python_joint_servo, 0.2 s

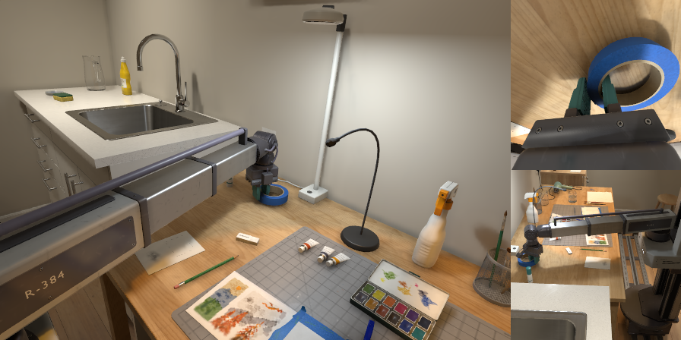R joints -16 181 181 0 -90 126, 783 206 29, 0 0 -100, 94 -34 0, 21. Torso joints 502. Camera 136 -388 502, 66 64 -40, 71 -70 5
arm.servo_j([-0.274, 0.181, 0.181, -0.002, -1.575, 2.194])
arm.gripper.move(0.021)
torso.move(0.502)

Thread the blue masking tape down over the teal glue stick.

arm.servo_j([-0.275, 0.181, 0.181, -0.003, -1.573, 2.194])
arm.gripper.move(0.000)
torso.move(0.530)
